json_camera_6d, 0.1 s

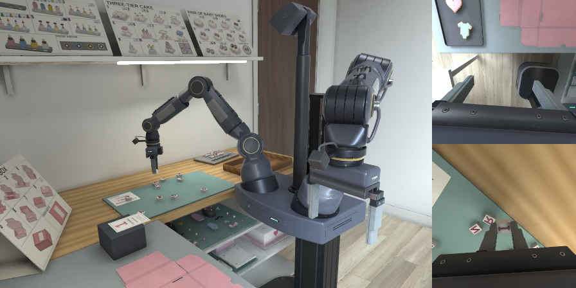R -303 125 1484, 3 97 23, 4 -23 97, 25. L 236 150 567, 4 97 24, -58 -17 80, 110. Base. Camera 1339, -4 -97 -23
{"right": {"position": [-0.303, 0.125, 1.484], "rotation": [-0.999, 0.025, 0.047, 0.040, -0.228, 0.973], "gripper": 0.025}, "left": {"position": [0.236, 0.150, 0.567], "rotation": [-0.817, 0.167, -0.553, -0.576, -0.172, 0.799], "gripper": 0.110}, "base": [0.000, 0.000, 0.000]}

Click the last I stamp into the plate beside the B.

{"right": {"position": [-0.265, 0.113, 1.526], "rotation": [-0.998, 0.048, -0.037, -0.047, -0.230, 0.972], "gripper": 0.000}, "left": {"position": [0.235, 0.150, 0.567], "rotation": [-0.817, 0.165, -0.553, -0.576, -0.172, 0.799], "gripper": 0.110}, "base": [0.000, 0.000, 0.000]}
